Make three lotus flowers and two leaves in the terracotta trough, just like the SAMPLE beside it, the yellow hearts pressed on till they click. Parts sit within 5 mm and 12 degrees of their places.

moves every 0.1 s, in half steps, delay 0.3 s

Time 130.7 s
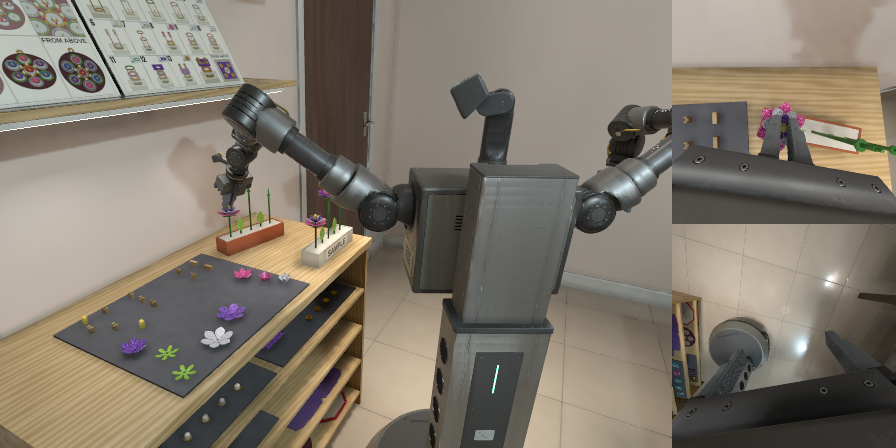C523 R719623567500600500600500499110e728537507 L410625583465588533569500572010e446538505

L501500496500500500510
L501500496500500500505
hold
hold
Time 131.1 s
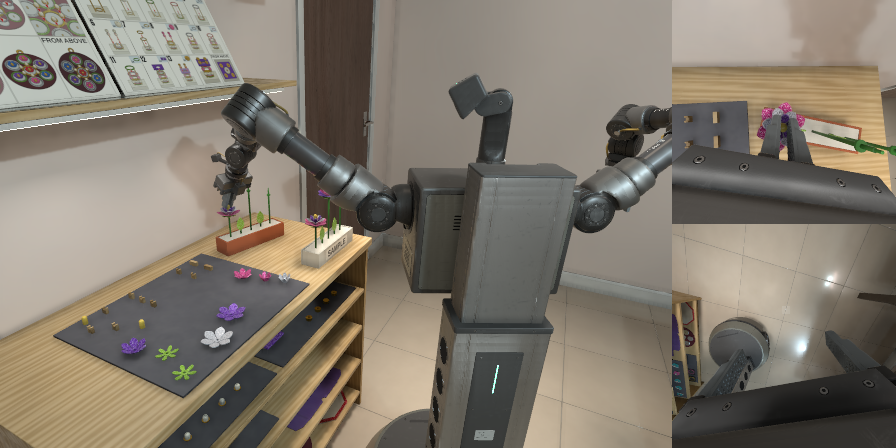C523 R719622567500600500600500499110e728537507 L410625583466588533569500572010e447538505

L500496500
L505480494
L509464483
L517470447499494502503
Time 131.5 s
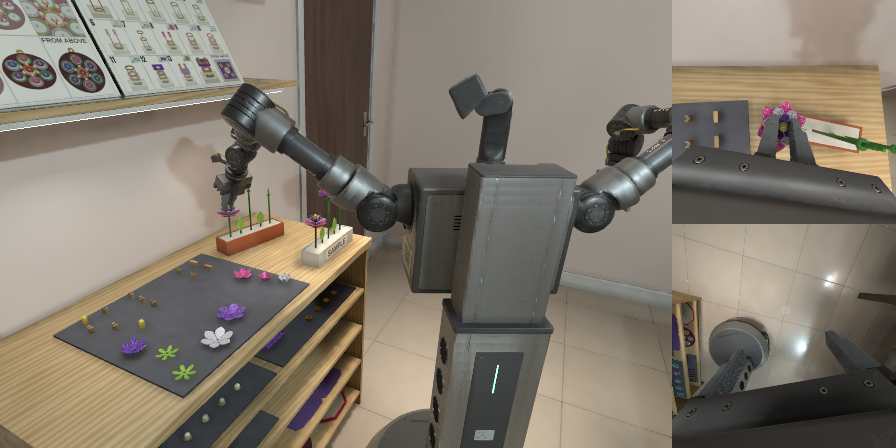C523 R719622567500600500600500499110e728537507 L410625582466588533569500572015e447538504

L519490413499486504507
L517512390499482504500
L507524387499480502505
L497534388496480501500e512498438
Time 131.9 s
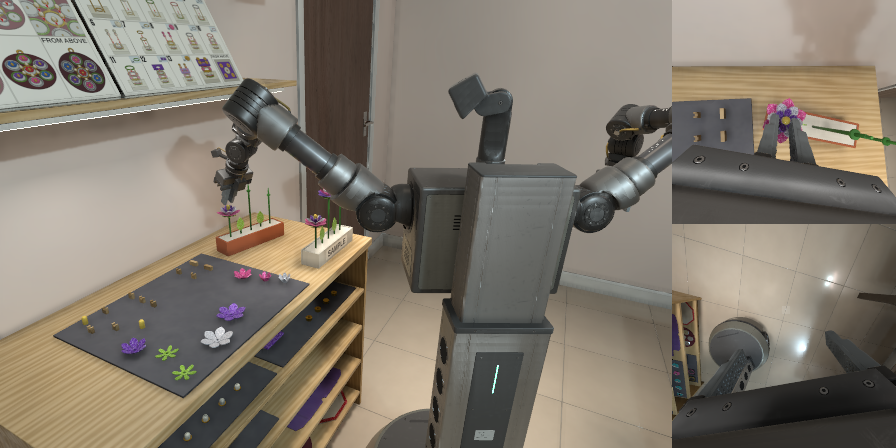C523 R719622567500600500600500499110e728536507 L411620578465588532568500573015e449535500

L487540389494478500505
L479544389492478500500
L473544391491478499505
L467544393491478499500
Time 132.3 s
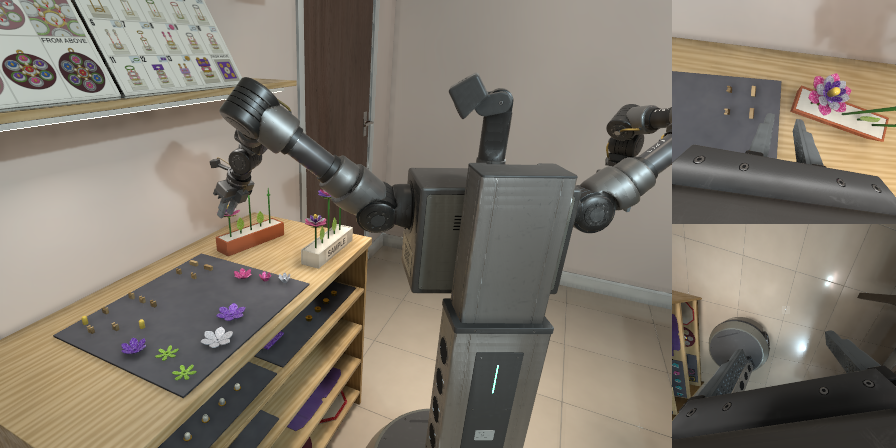C523 R719622567500600500600500499110e728537507 L413624555459587526558502582027e451533484

L465544394491478499505
L465544394491478499500
L467542393493478498505
L468540390493478498500
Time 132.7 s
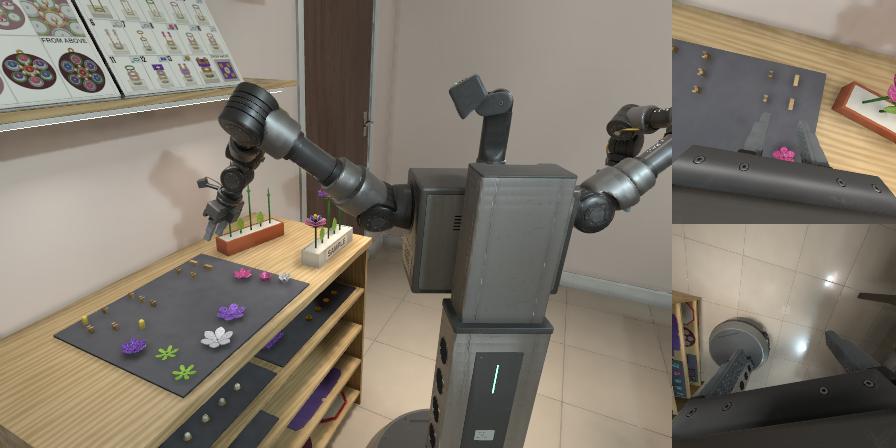C523 R719622567500600500600500499110e728537507 L408633533456589515545507589037e452536474

L470536390494478500505
L472534389496480499500
L477530390498480499505
L482526386500480500500
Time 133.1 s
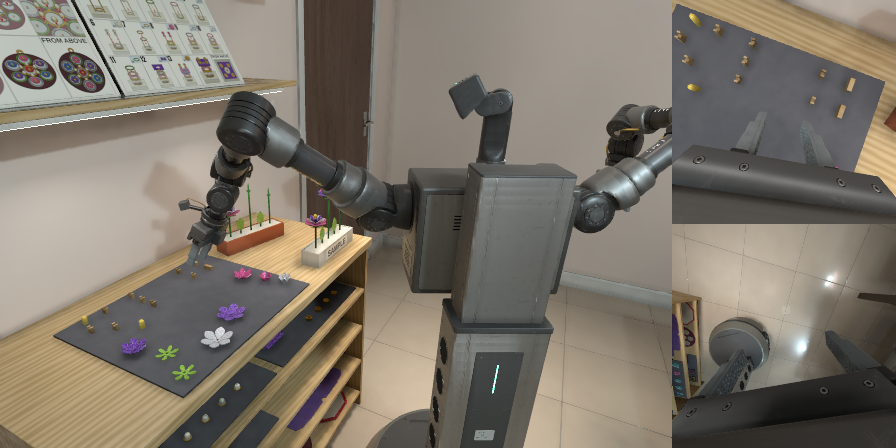C523 R719622567500600500600500499110e728537507 L401642511456590504530510595047e452539466

L488520385501482502500
L496514384503484503500
L504510384505484503500
L513506387509486501500e546490452
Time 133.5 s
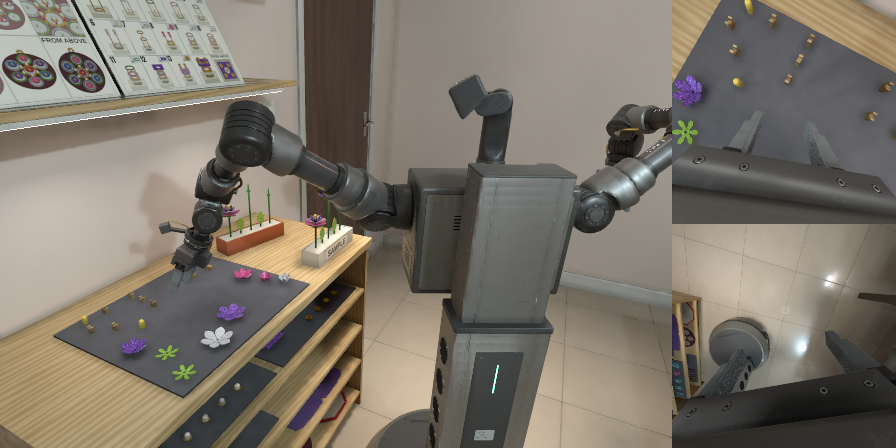C523 R719622567500600500600500499110e728537507 L395649485457590496515512598057e455543454

L519504392509488503500e533454506
L523498399510492505500e517442541
L526498406510492505500e507460537
L519506431509494503500e499488517
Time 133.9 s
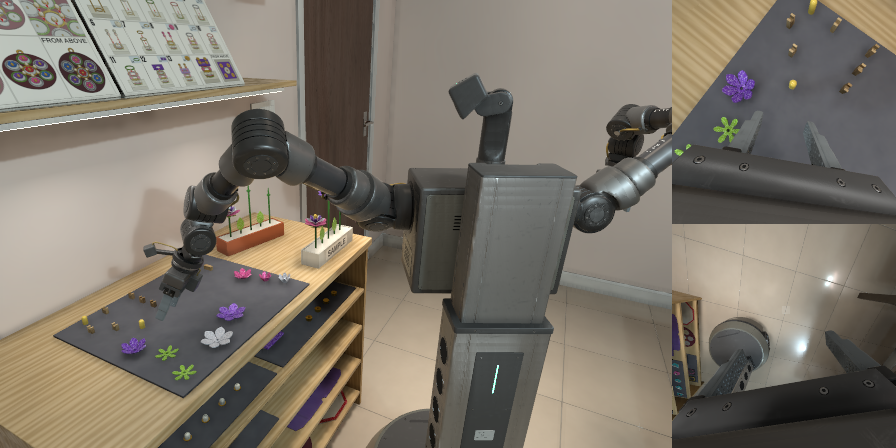C523 R719622567500600500600500499110e728537507 L396651465456590495505508600057e462544444

L512518457e488506508
L505518482e487508504
Le494504502
hold
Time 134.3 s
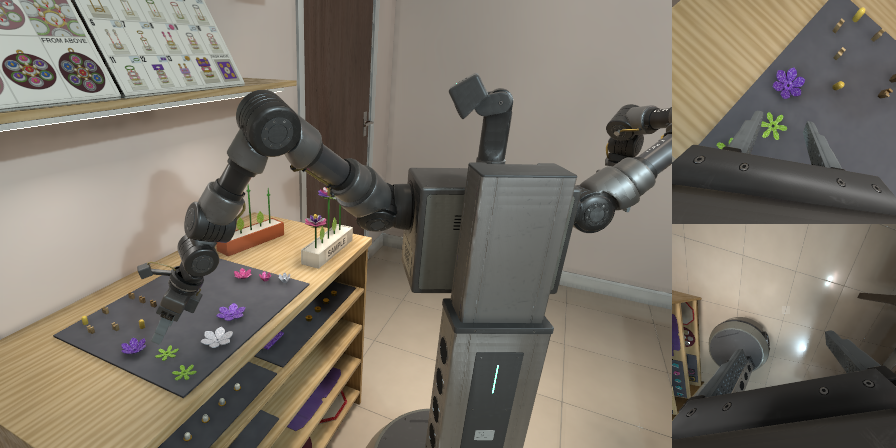C523 R719623567500600500600500499110e728537507 L400651446453588499499501600057e464536450

hold
hold
L500520500e482512510
L499540502e467524514
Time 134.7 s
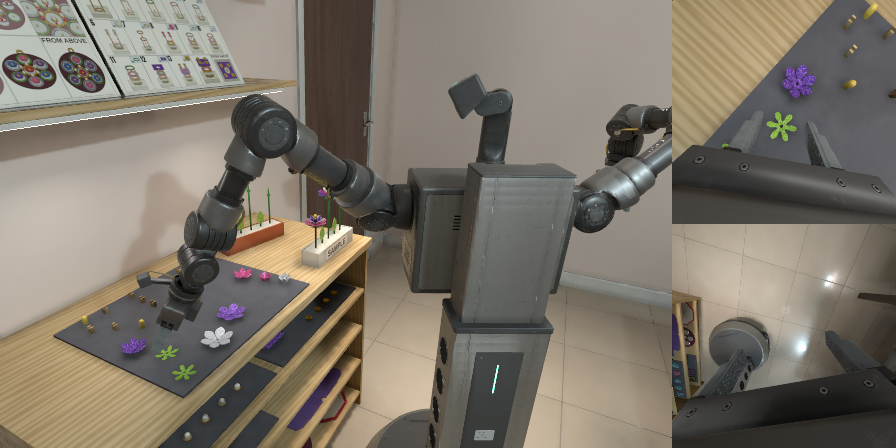C523 R719622567500600500600500499110e728537507 L401654444453588499499501600057e463537451

L499546504502500499500e467532508
L499538502e479528498
L502522499
hold
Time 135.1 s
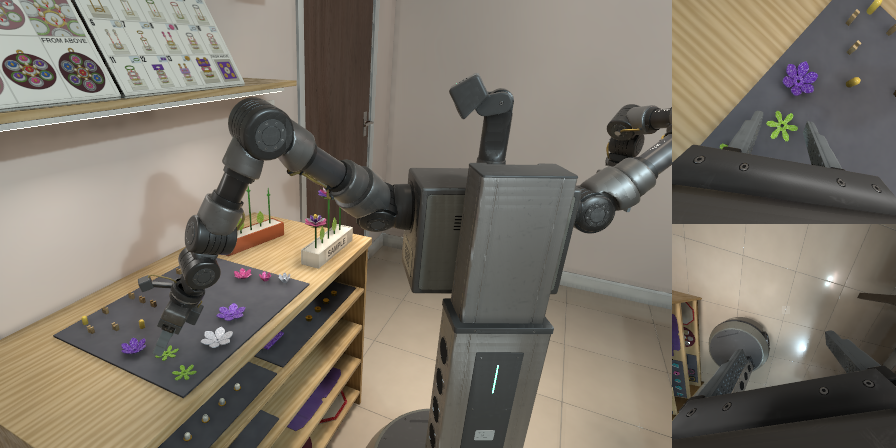C523 R719622567500600500600500499110e728537507 L401657444454589499499501600057e459539452

L500500500500500500497
hold
hold
L500500500500500500497
